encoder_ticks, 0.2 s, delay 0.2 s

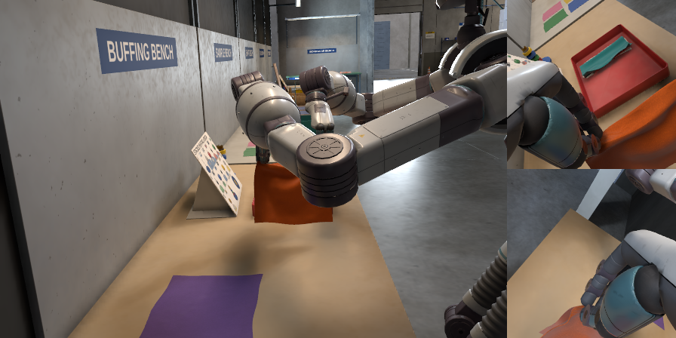R joints 88 40 -62 123 96 -76 -25, 500 15 277, 0 0 -100, -21 98 0, 0, tips 23 51 152, 30 70 154, 6 72 154. L joints 88 41 -57 104 89 -75 -22, 684 58 278, 0 0 -100, -21 98 0, 0, tips 21 -54 151, 29 -67 154, 6 -66 153. Torso joints 491. Base. Camera 272 1367 586, 31 -92 -24, -95 -31 -5
3046,2501,1342,3446,3142,1185,1769,0,23,51,152,30,70,154,6,72,154,3046,2510,1396,3228,3061,1190,1801,0,21,-54,151,29,-67,154,6,-66,153,491,0,0,2048

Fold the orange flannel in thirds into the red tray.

3030,2563,1374,3417,3191,1163,1681,0,23,62,148,30,62,150,6,68,153,3067,2427,1378,3167,3024,1192,1819,0,24,-64,147,29,-59,151,6,-64,152,490,0,0,2048
